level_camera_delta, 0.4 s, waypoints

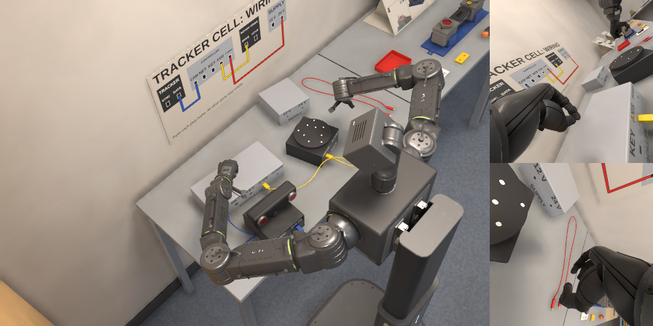R 252 1501 1394, 51 86 4, -35 17 92, 10, tips 14 23 90, 15 56 91, 5 37 63, -8 34 56, -18 33 50. L -198 1486 1087, 8 88 46, -15 47 -87, 0, tips 8 -40 102, 18 -38 103, 5 -37 57, -9 -35 50, -18 -34 46. Base. Camera 1663, -9 79 60, 99 11 0

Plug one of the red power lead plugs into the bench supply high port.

R582537554517556496501t500500500i500500500m500500500r500500499l500500500 L500500500t501502501i501499501m500500500r500500500l500500500 B500500500
